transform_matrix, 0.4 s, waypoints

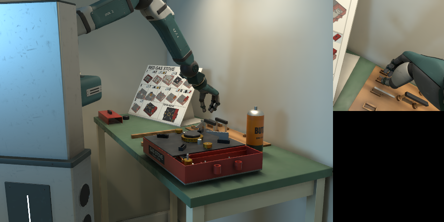R 607 -401 93, 25 12 -96, 53 -85 3, 14, tips 15 32 124, 22 61 126, 4 61 126. Base. Camera -915 -541 383, 96 21 -19, 21 -98 -1
matrix: 0.809 0.532 0.250 0.607 0.520 -0.846 0.118 -0.401 0.274 0.035 -0.961 0.093; gripper: 0.014; thumb: 0.015 0.032 0.124; index: 0.022 0.061 0.126; middle: 0.004 0.061 0.126
base: 0.000 0.000 0.000

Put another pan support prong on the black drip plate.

matrix: 0.784 0.564 0.259 0.607 0.572 -0.819 0.054 -0.422 0.243 0.106 -0.964 0.087
